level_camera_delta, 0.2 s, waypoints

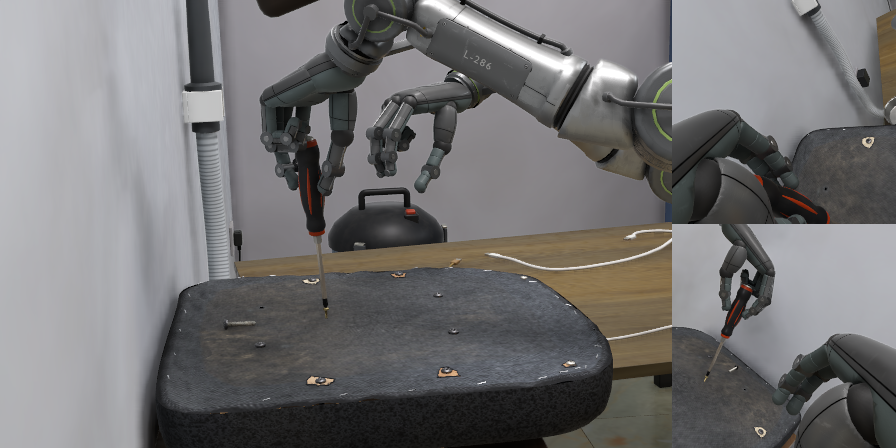R 84 298 1537, -33 87 -37, -78 -47 -42, 44, tips 18 24 148, 28 86 149, 8 86 149, -12 48 79, -26 47 71. L -39 253 1299, -10 99 2, 71 9 -69, 24, tips 18 -34 148, 28 -76 149, 7 -76 149, -12 -47 79, -26 -47 71. Camera 672, -1 23 97, 100 4 0

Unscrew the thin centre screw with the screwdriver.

R500500500500500500501t500500500m500501499r500500499l500500500 L500500500500500500485t500492497i500501500m500503498r500500498l501500498
